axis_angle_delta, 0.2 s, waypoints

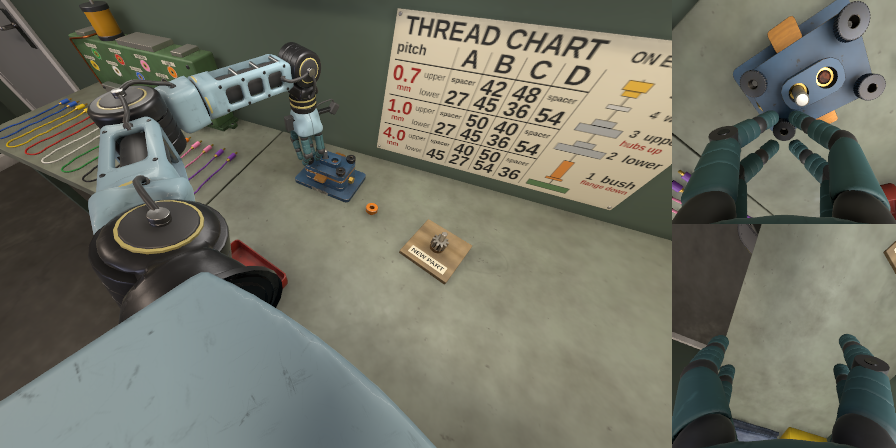R 375 -249 269, -1 0 -100, 66 75 -1, 112, tips 19 -66 131, 19 66 131, -19 66 131, -19 -66 131. L 432 514 90, 0 0 -100, -22 -98 0, 10, tips 19 12 131, 19 -13 131, -19 -13 131, -19 13 131. Base. Head 47 52. Camera 103 56 517, 42 44 -79, 73 -68 0

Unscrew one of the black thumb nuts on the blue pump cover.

right position: 0.0 0.0 0.0; index: 0.0 0.0 0.0; middle: 0.0 0.0 0.0; ring: 0.0 0.0 0.0
left position: 0.0 0.0 -0.2; rotation: 0.00 0.00 -1.00 41.0; gripper: 0.3; thumb: 0.0 -0.4 0.1; index: 0.0 0.6 0.0; middle: 0.0 0.4 0.1; ring: 0.0 -0.6 0.0
base: 0.0 0.0 0.0
